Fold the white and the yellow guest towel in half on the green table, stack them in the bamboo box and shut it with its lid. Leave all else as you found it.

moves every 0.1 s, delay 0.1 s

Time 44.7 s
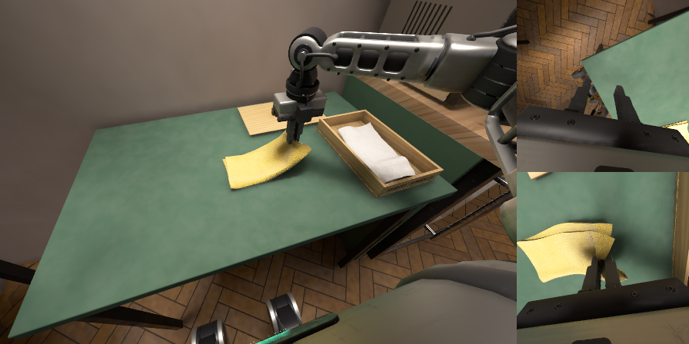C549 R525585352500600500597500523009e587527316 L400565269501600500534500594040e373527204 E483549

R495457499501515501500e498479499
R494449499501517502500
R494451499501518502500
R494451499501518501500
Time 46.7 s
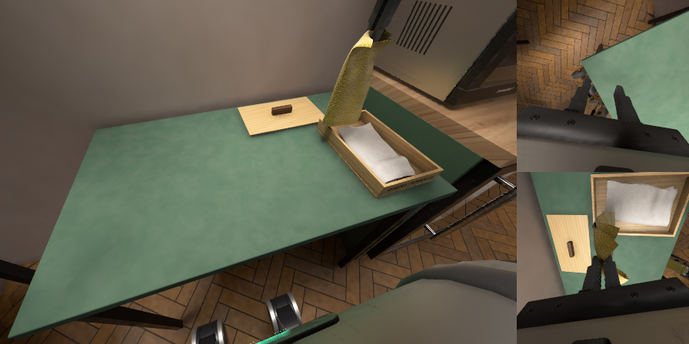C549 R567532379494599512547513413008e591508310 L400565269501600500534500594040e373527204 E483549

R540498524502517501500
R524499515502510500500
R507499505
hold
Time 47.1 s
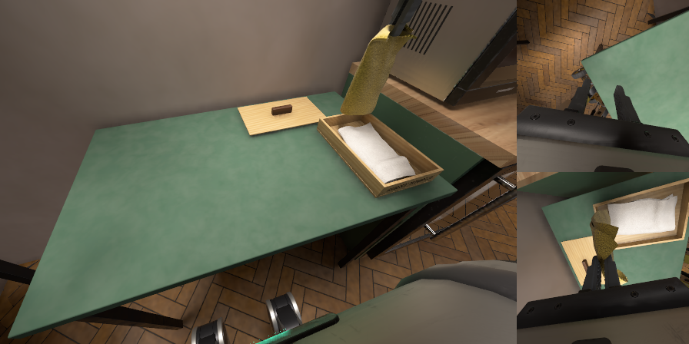C549 R581531386496599514529515406008e585506312 L400565269501600500534500594040e373527204 E483549

hold
hold
hold
hold
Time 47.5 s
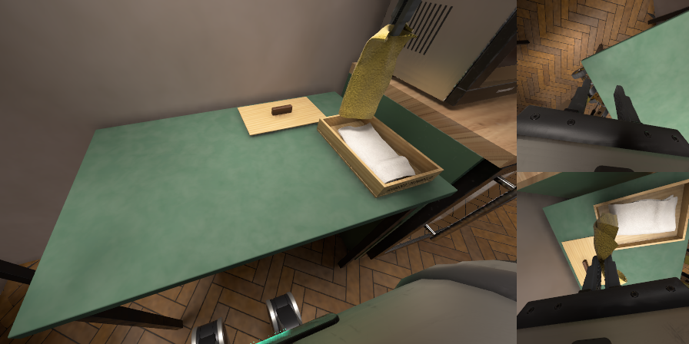C549 R581531386496599515530515406008e585506312 L400565269501600500534500594040e373527204 E483549

R500500500499501500500
hold
hold
hold
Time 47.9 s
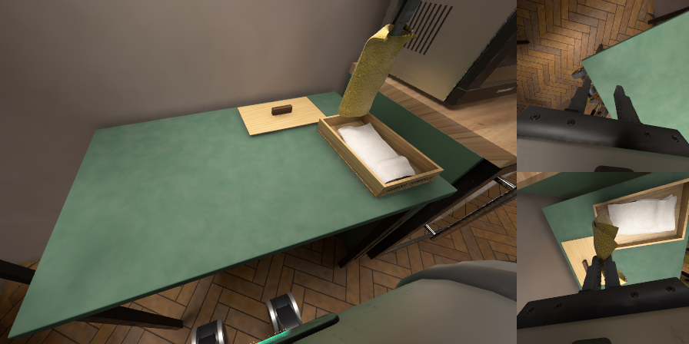C549 R581531386496599514529515405008e584506313 L400565269501600500534500594040e373527204 E483549

R500519501
R500537500
R504543490499500500500e533519487
R507540478498500500500e538519480
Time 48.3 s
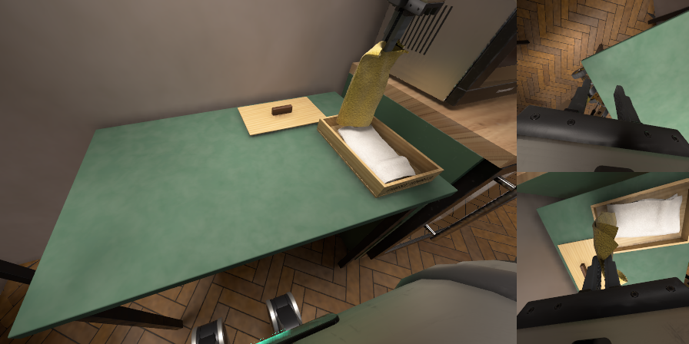C549 R581542386497599514529514405008e589510311 L400565269501600500534500594040e373527204 E483549

R509538470497500500500
R510537469496500500500
R510537470496500499500
R510537469496500499500
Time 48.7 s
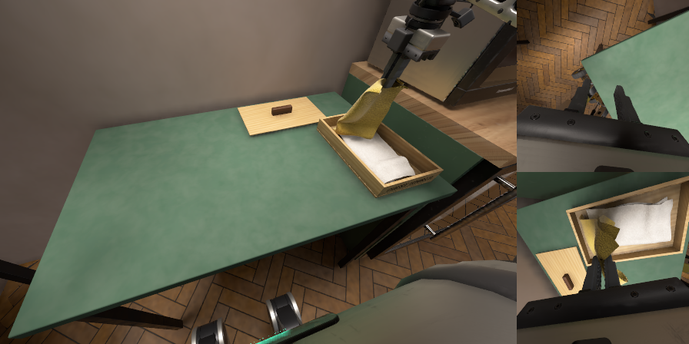C549 R585559373497599510530510405008e605519302 L400565269501600500534500594040e373527204 E483549

R510536469496500499500
R510536470496501499500
R510537470496501499500
R510537469496500499500
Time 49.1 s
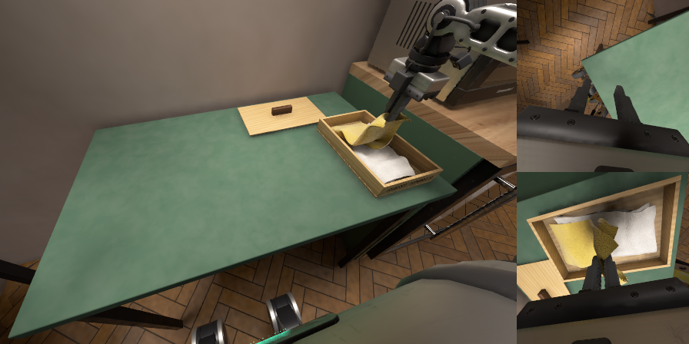C549 R589576360499600505529505404007e614526292 L400565269501600500534500594040e373527204 E483549

R509536470
R509535472497500500500
R508529476
R506522481
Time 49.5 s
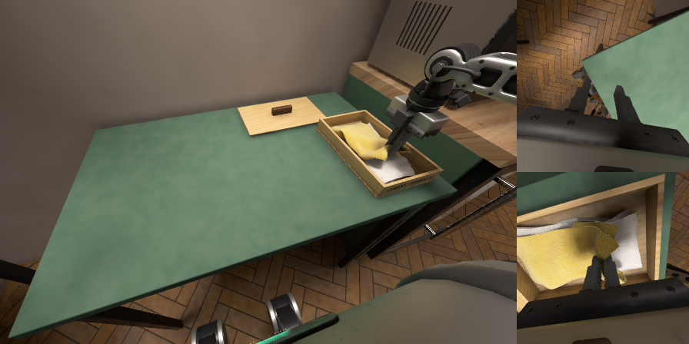C549 R593591347500600501529501404007e620530281 L400565269501600500534500594040e373527204 E483549

R503514489
R501507496500500499519
R502502496
R503499492499500500532
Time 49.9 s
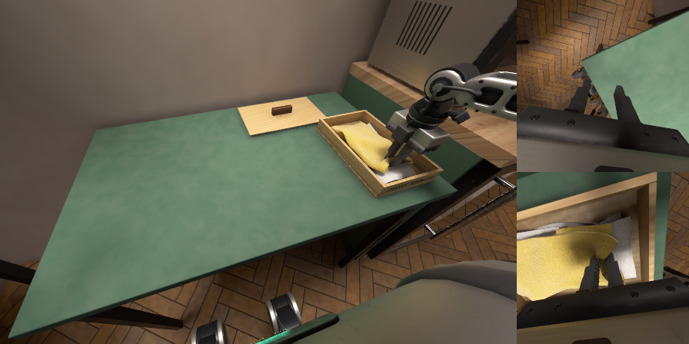C549 R594597343501600501529500404026e622531277 L400565269501600500534500594040e373527204 E483549

R503499490
R502499491
R502496494
R501490498
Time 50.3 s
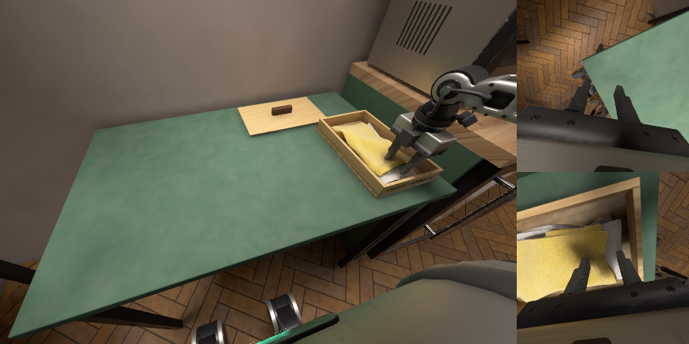C549 R596596339500600500529500404046e624532274 L400565269501600500534500594040e373527204 E483549

R500477499
R500464500500500500508
R499456504
R497452509500500500506
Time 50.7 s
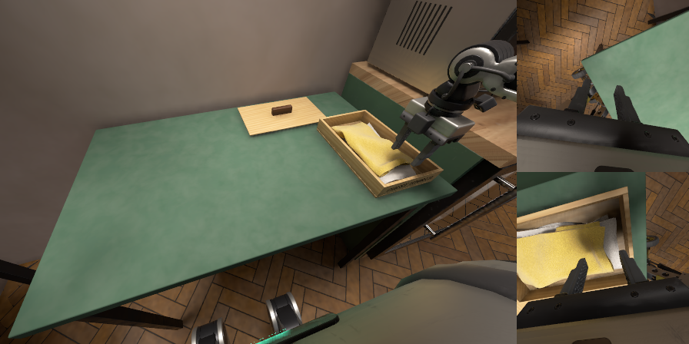C549 R596584339500600500529500404054e624531272 L400565269501600500534500594040e373527204 E483549

R496451511
R497455510
R498473506
R499492502
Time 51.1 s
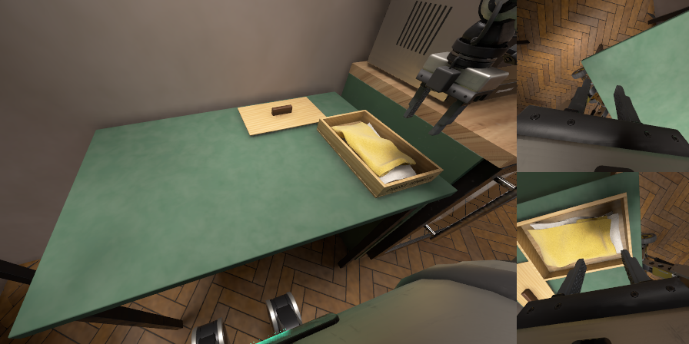C549 R594564343500600500529500404060e622529278 L400565269501600500534500594040e373527204 E483549

hold
hold
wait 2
R500500500 B509500500
B525500499
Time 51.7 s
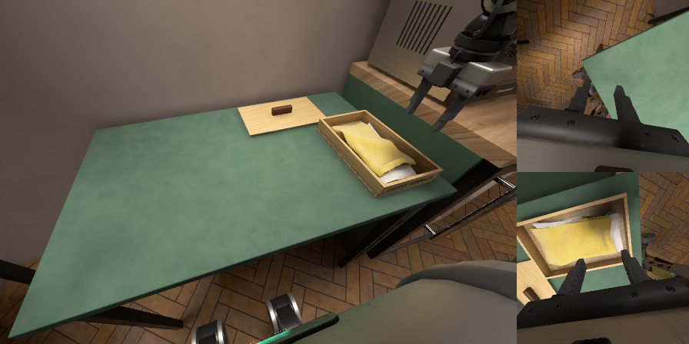C549 R594563343500600500529500404060e621529279 L400565269501600500534500594040e373527204 E483549

B540500498
B548500498
B548500498
B541500498
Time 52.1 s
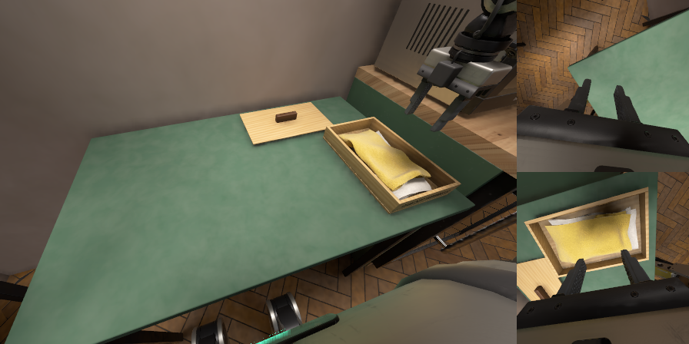C549 R594563343500600500529500404060e621528279 L400565269501600500534500594040e373527204 E483549

B527500498
hold
hold
hold
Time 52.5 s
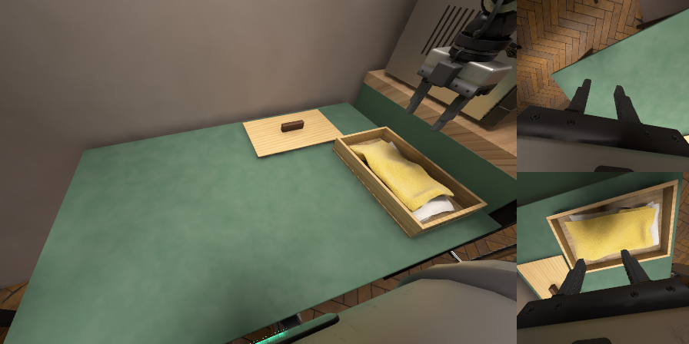C549 R594563343500600500529500404060e621528279 L400565268501600500534500594040e373527203 E483549

hold
hold
hold
R497501502
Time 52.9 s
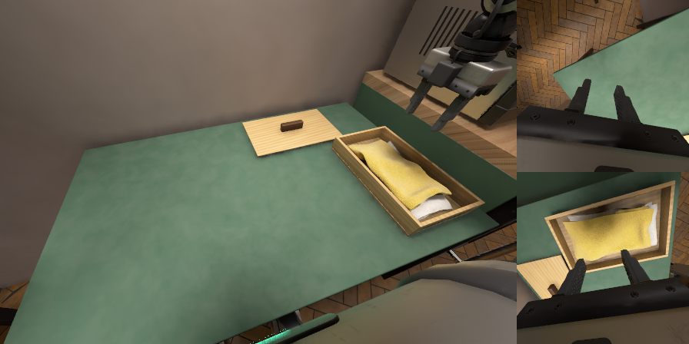C549 R594563343500600500529500404060e621529279 L400565269501600500534500594040e373527204 E483549

R483505512
R468509523
R462512528
R461512528
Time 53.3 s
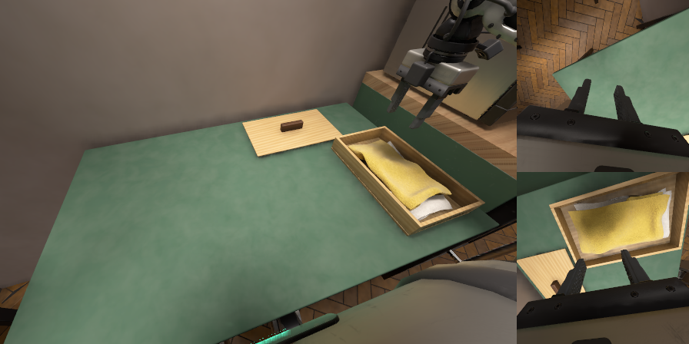C549 R585566350500600500529500404060e618528286 L400565269501600500534500594040e373527204 E483549

R461511527
R461511527
R461512528
R461512528
